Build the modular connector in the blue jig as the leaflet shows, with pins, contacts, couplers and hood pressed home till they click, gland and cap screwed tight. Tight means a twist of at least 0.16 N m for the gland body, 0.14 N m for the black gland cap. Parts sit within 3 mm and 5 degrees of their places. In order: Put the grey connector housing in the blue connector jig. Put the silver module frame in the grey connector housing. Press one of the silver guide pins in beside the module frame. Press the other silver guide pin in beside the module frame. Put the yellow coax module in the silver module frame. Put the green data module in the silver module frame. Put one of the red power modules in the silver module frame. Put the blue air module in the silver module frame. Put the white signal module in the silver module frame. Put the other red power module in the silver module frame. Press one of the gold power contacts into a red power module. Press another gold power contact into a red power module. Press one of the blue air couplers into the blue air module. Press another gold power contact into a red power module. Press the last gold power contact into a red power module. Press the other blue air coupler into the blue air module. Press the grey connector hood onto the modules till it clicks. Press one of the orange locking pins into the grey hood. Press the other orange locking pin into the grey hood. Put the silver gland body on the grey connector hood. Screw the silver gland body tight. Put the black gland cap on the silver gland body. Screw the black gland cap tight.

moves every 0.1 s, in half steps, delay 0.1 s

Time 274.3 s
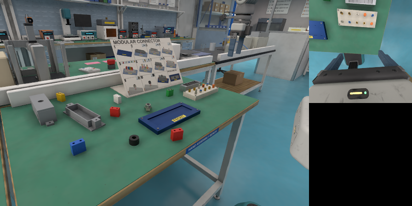C525 R593528454500600500564500577110e625416384

hold
B499500503
B496500511
B492500523
B487500537
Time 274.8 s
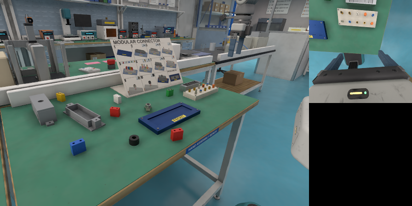C525 R593528452500600500563500578110e625416383

R500500498 B483500551
R498500498 B479500565
B476500579
R500498498 B473500593
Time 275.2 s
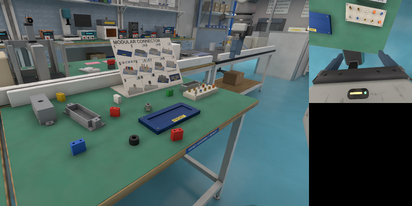C525 R588528441500600500554500584110e629416376

B471500605
R498500498 B469499617
R500500498500498500500 B468499624
B469500631
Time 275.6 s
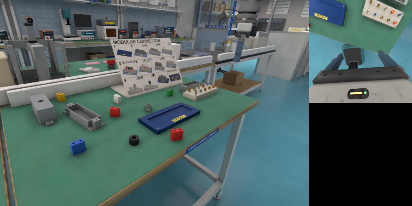C525 R583528421500600500537500593110e634416365

B468499635
B466497638
R505498503 B469499632
B472501626
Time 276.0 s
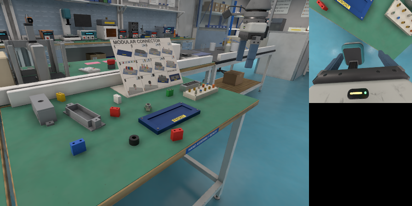C525 R578528396499600500514500599110e640416352

B473498619
B474497609
B480501593
R492504493 B483500584
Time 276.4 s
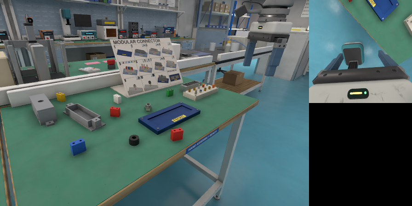C525 R576528371500600500494500600110e647416343

B485498569
R506498511 B491501552
R498500498500502500500 B495501536
hold
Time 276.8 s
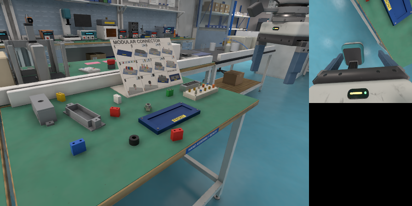C525 R576528359500600500483500599110e650416339

hold
R500500502
hold
hold
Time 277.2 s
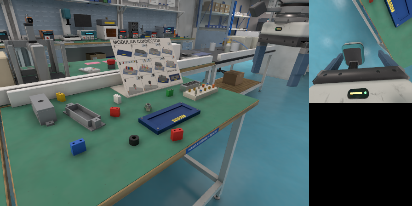C525 R576528358500600500482500598110e650416338

hold
hold
hold
hold
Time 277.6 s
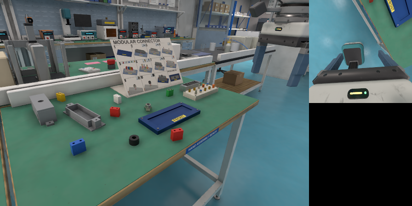C525 R576528358500600500482500598110e650416338

hold
B501500502
B505500508
B512500519
B520500531
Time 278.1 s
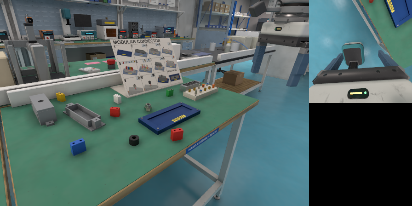C525 R575528357499600500481500598110e647416337

B528501542
R498500498 B535501553
R499500496 B541501563
B545502573
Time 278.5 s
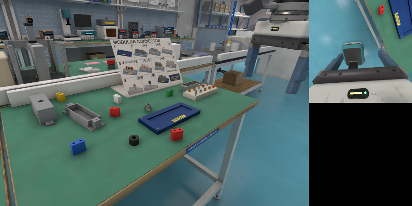C525 R561528341499600500471500596110e634416327

B548503584
R500500500 B551505592
B553507595
R500500498 B553508597
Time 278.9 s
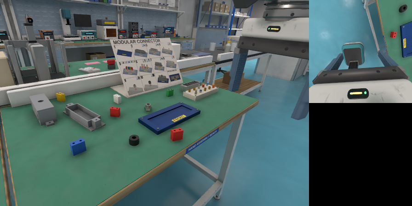C525 R542528310500600500453500588110e616416310

B552509593
B549511584
B544512574
B538514561
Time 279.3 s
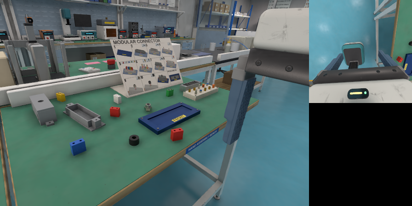C525 R529528269500600500433500574110e601416288

B532517547
R502500502 B525519537
B519520525
B513522511
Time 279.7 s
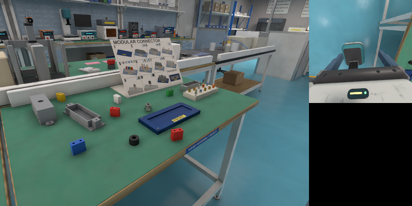C525 R525528244500600500423500564110e594416275

R500498502
B503523492
R501498504 B504523489
B508523483
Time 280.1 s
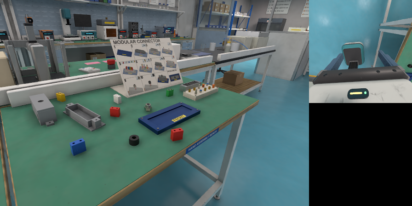C525 R525528242500600500422500563110e593416274

R498502498 B511523472
B513522459
B515522444
R498500502 B517521431
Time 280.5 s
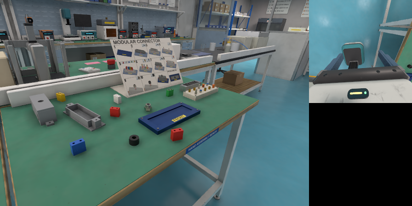C525 R521528241500600500424500564110e590416272

B519520419
B521519408
R500500502 B523518397
B525517387
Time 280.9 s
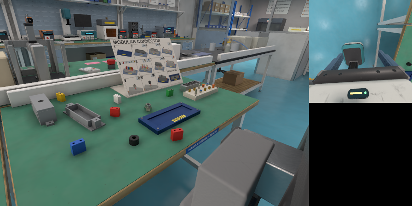C525 R512528248499600500430500572110e583416272

R497502503500502500500 B526516378
B527514373
B528511366
B529510361
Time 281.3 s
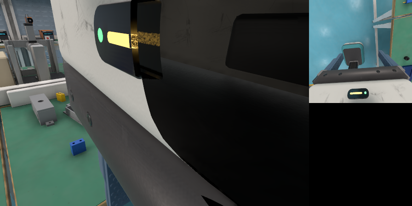C525 R499528264499600500445500584110e573416274

R500500500 B528508355
B530504355
B531500355
B528502353
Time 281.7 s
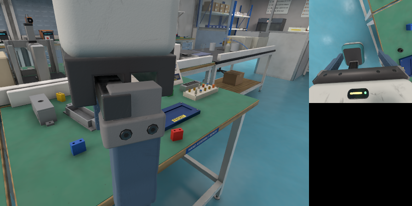C525 R486528287499600500467500594110e561416280

R510494498 B529498352
B534490369
B533492377
B530496381
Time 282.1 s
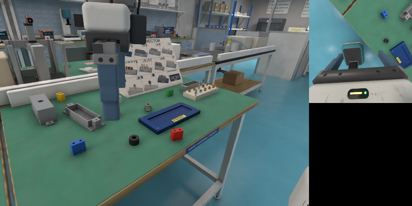C525 R481529323500600500497500600110e551416292

B532490388
B533485403
R492510510 B530491411
B531488416
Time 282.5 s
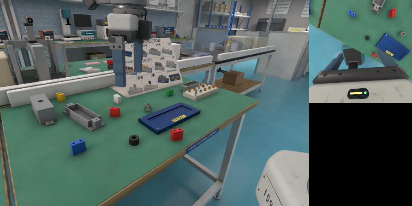C525 R490528358500600500532500595110e545416305

B530482430
R494510518 B526485429
B524484429
B524479440
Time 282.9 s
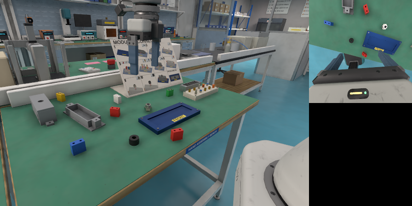C525 R497527379499600501551500586110e539416317

B520479437
B516480436
B516476448
B514474455
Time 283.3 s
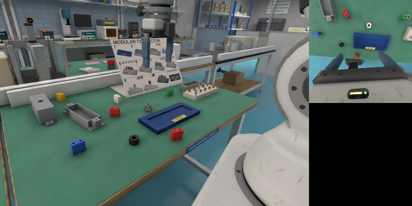C525 R505527394500600501564499576110e537416327

R499504504 B511475458
B510473465
R500500500500498500500 B508471474
R501504506 B506471479
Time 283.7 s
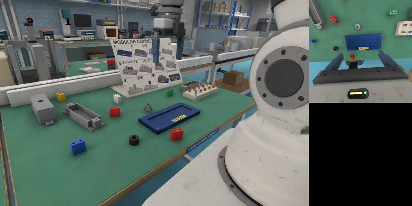C525 R514528405500600501574500568110e536416333

R499498496 B504471485
B503469493
B500469497
hold
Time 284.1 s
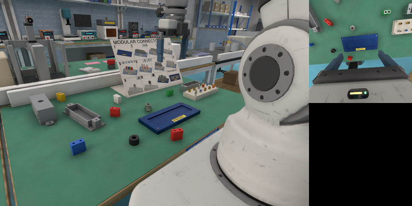C525 R516528409500600500576500565110e536416335

hold
hold
hold
hold
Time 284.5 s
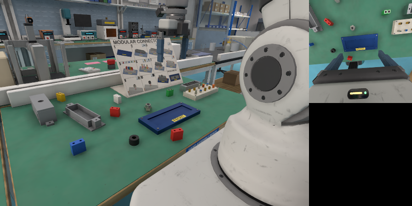C525 R516528408500600500576500566110e536416334

R491504498 B500500500
R477510497500498500460
R453520492500496500460
R434528487500496500460
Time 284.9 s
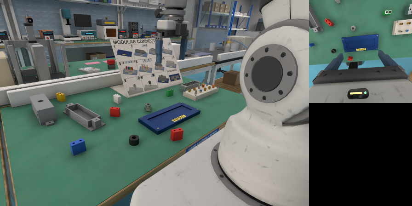C525 R513530408500600500575500566109e534417335

R419536484500496500464
R411540486500494500500
R407542485500494500500
R407542485500494502500
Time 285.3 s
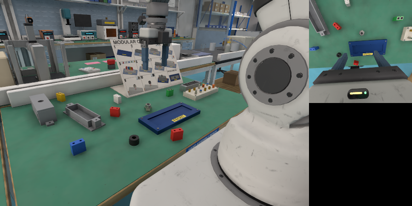C525 R496537405500600500573499569073e526420341

R409542485500494502500
R409540485500494502500
R407540485
R406542483500494500500
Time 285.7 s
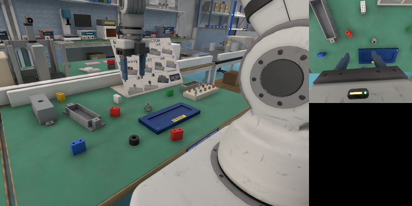C525 R477546402500600500570500572068e514426345

R408542483500494500500
R409542485500494502500
R409540485500494502500
R409542485500494502500
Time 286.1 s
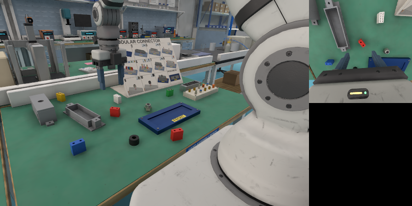C525 R457555399500600501567499574068e501434348

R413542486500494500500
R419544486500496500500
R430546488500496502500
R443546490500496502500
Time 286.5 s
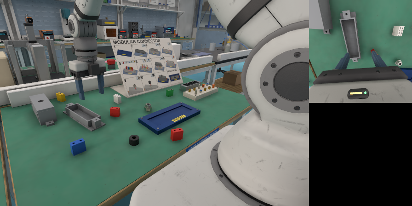C525 R440564396501600501564499577068e489443350

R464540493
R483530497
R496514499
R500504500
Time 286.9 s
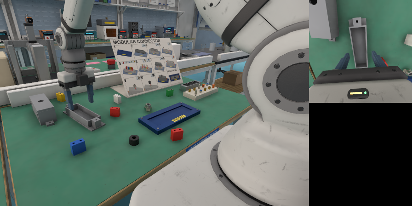C525 R433571395500600501563499578068e485449352

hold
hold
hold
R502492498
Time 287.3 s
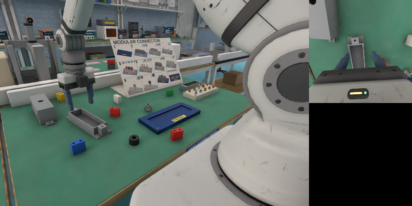C525 R433572395500600501563500578068e485449352

R503484495
R516482480
R527486464
R535496454500498500500
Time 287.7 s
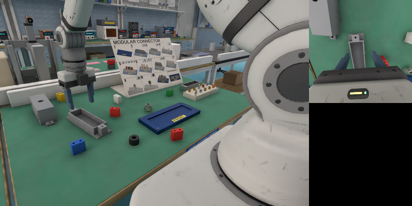C525 R436569391500600501563500578068e487444349

R536506456
R524516470
R511516485
R503512495
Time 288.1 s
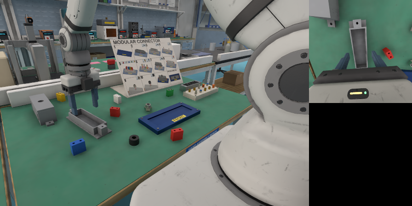C525 R441571385500600501562500578068e488442347

hold
hold
hold
R500504500
R500510498
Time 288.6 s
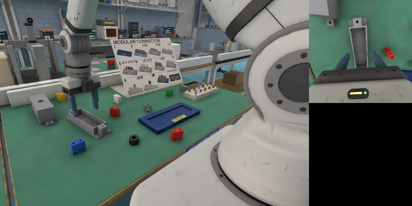C525 R441572385500600501562500578068e488442347

R498522498
R498530500
R500536500
R502534500
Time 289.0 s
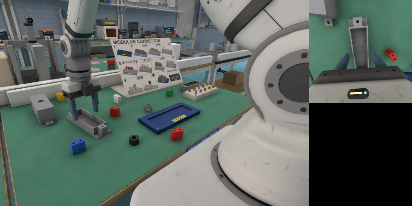C525 R441577385500600501562500578068e485446349

R500526500
R500516500
hold
hold
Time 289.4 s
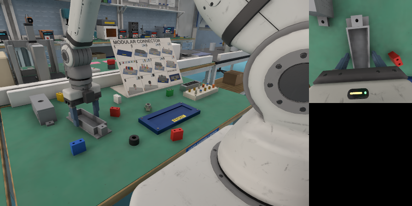C525 R441582385500600501562500578068e484448350

R500500500500500500460
R500500500500500500460
R500500500500500500460
R500498500500500500460
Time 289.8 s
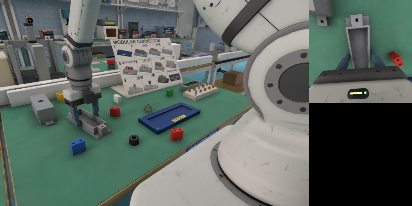C525 R441582384500600501562500578055e484448350

R500500500500500500460
R500500500500500500490
R500500500500500500490
R500500500500500500490
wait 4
R500488500
R500474500
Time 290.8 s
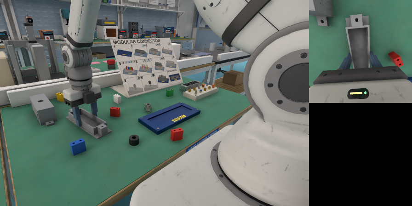C525 R441581384500600500562500578052e484448350

R500448500
R506426501500498500500
R532424507500482500500
R565440517500466500500
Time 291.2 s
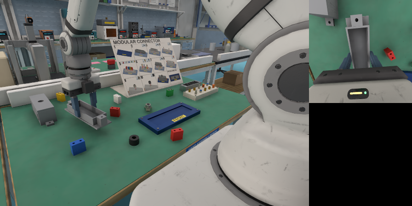C525 R443569385500600501558500581052e490440346

R591464524500454500500
R602482525500450500500
R607492522500448500500
R607496524500446500500
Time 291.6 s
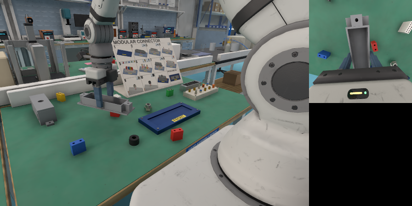C525 R463564390499600501527500596052e503432347

R607496524500446498500
R605498525500446498500
R605498525500446500500
R606498527500446500500
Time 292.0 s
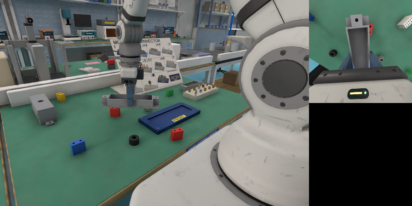C525 R485564395499600500488500599052e514429350

R606498527500446500500
R603500525502448498500
R599504524502450500500
R592510521500452500500
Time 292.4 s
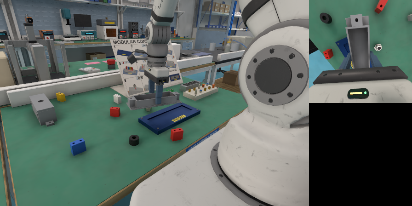C525 R507565400499600500452499588052e525427354

R576524519500462500500
R556536515500472498500
R530538508502484498500
R511532502
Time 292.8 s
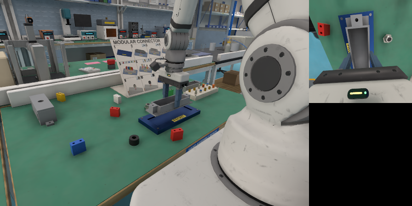C525 R519571403500600500434500575052e530431360

R502518498
hold
hold
hold
R500502502
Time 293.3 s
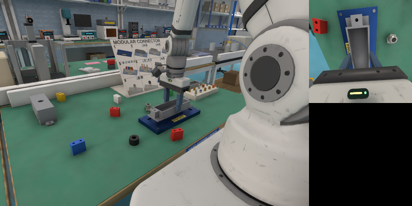C525 R519574402500600500434500575052e530432362

R500508502498500502500
R500512502
R500512500
R500512500
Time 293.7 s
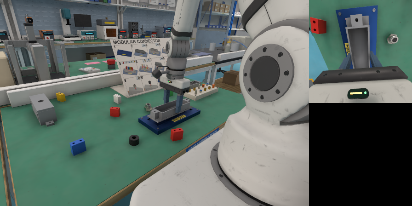C525 R519576403499600500434499575052e529434364

R500512498
R500510500
R500508500
hold
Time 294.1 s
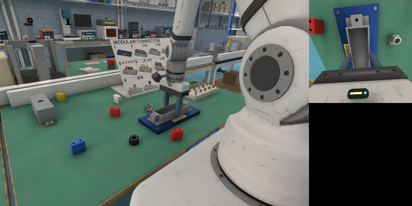C525 R519579403499600500434499575052e529436366

hold
hold
R500502498498500500510
R500502498498500500508
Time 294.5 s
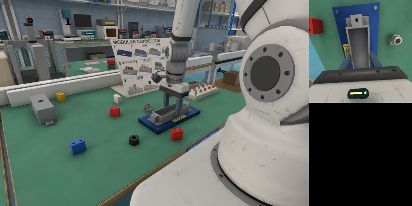C525 R519579403500600500434500575057e529436366

hold
hold
R502494500
R500486500
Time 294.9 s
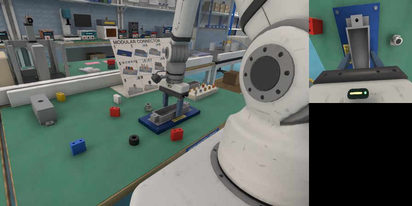C525 R519579403499600500434500575060e529436366

R500476500
R500470500
R502464502
R503454505
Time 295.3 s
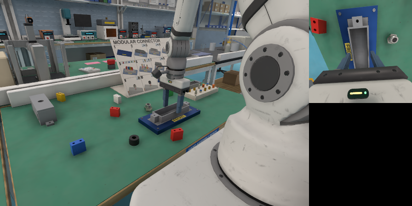C525 R519573403499600500434500575060e530432362

R510452527500500500495
R523460561
R535476587
R539488598
